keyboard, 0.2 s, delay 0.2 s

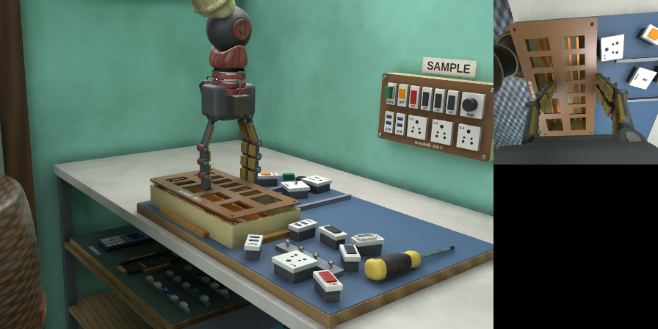R -30 296 1046, 1 100 0, 81 -1 59, 85. Camera 380, 1 25 97, 100 -2 0

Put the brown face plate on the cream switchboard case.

> f2 x9
